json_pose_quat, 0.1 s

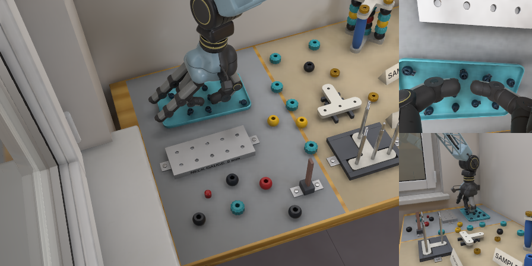R 756 354 810, -2 15 -99, -10 98 15, 14, tips 0 -20 158, 30 123 159, 0 17 160, -30 123 159. Base. Camera -47 462 1715, 62 -6 -78, -19 -98 -8
{"arm": {"position": [0.756, 0.354, 0.810], "rotation": [0.006, 0.051, -0.996, -0.074], "gripper": 0.014, "thumb": [0.000, -0.020, 0.158], "index": [0.030, 0.123, 0.159], "middle": [0.000, 0.017, 0.160], "ring": [-0.030, 0.123, 0.159]}, "base": [0.000, 0.000, 0.000]}

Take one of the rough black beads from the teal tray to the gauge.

{"arm": {"position": [0.754, 0.355, 0.806], "index": [0.030, 0.125, 0.157], "ring": [-0.030, 0.125, 0.157]}}
